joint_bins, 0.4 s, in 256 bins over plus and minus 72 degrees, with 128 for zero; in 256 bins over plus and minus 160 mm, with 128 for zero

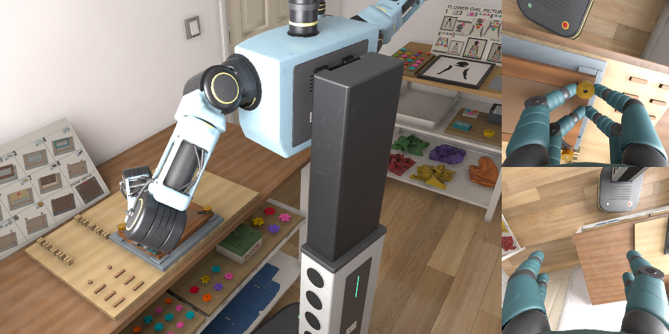R joints 20 115 -13 126 -66 83 118, 341 -369 425, 0 0 -100, 0 100 0, 112, tips 19 -66 131, 19 66 131, -19 66 131, -19 -66 131. L joints -29 48 -4 116 38 -77 -42, 282 343 74, 0 1 -100, -43 90 1, 17, tips 19 17 130, 19 -17 130, -19 -5 130, -19 5 130. Torso joints 830. Base. Camera -587 690 904, 64 -53 -55, -66 -75 -4

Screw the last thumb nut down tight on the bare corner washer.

128 128 128 128 128 128 128 255 128 128 128 128 128 128 128 128 128 128 128 128 138 146 107 130 134 139 60 5 128 128 128 128 128 128 128 128 128 128 128 128 128 128 128 128
